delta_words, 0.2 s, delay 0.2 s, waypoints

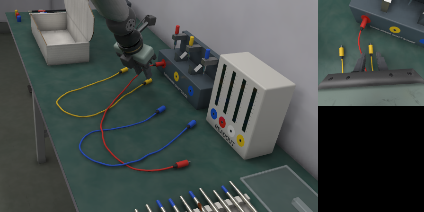R 13 515 1009, 32 85 42, 80 0 -60, 28. Camera 565, 6 53 85, 99 -12 0

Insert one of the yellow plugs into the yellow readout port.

R right 12 down 30 away 16 tipaway 0 close 1
